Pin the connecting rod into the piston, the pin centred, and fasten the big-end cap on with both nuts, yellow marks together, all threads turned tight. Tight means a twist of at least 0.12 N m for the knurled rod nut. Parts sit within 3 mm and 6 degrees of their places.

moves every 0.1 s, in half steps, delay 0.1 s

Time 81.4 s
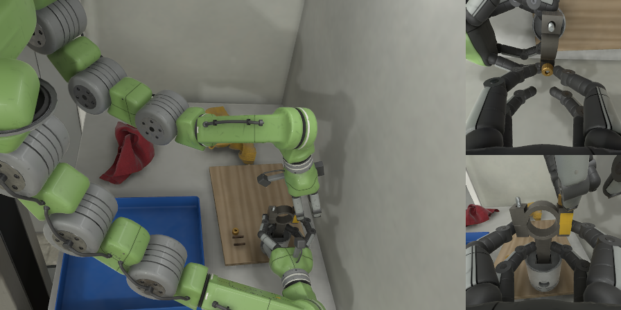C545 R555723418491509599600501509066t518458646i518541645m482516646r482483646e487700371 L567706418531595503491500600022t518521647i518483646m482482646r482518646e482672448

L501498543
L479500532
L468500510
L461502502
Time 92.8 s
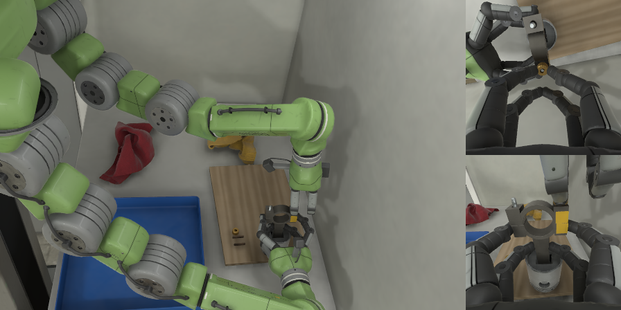C545 R555723418491509599600499509066t518454646i518537646m482514645r482480647e486701371 L564706419516599498516500599010t519511646i518485645m482495645r482504645e486667450

Ri505460485m504465476r505539479 L496496499500522500500
Ri505460485m504465476r505539479 L498498499500526500500
Ri505460486m504465477r505539480 L498498499499526502500
Ri505461486m504465477r505539479 L496496499499526502500
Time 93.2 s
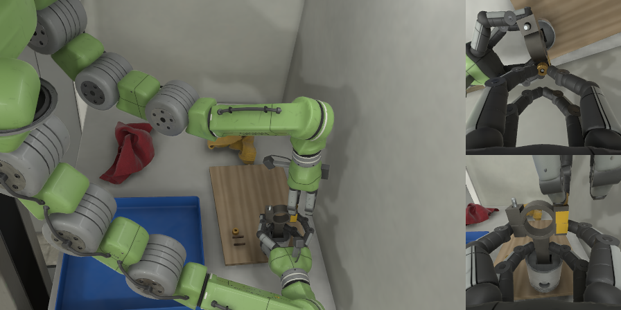C545 R555723418491509599600499509066t517454646i518537646m482514645r482480647e486701371 L564706418516599495531500595010t519511645i518485645m482495645r482504645e487668450

Ri505460486m504465477r505539479 L496496499500524500500
Ri505460485m505465477r505539479 L496498499500514500500t499472484i501540474
Ri505460485m505465477r505539479
Ri505460486m505465477r505539480 L496496501500502500500
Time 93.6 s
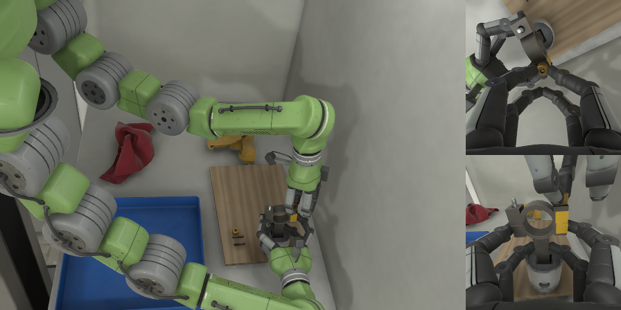C545 R555723418491509599600499509066t517454646i518537646m482514645r482480647e486701371 L564706418514599493543500590010t519511646i518485645m482495645r482504645e487668451

Ri505461486m505465477r505539479
Ri505461486m505465477r505539479 Lt500479489i501532482m500530481r500470480
Ri505460486m505465477r505539479 L499496502t500492497i500512496m500511495r500489495
Ri505460486m505465477r505539480 Lt500501500i500499500m500499500r500501500
Ri506461487m505465477r505539480 L497496503t500501500i500499500
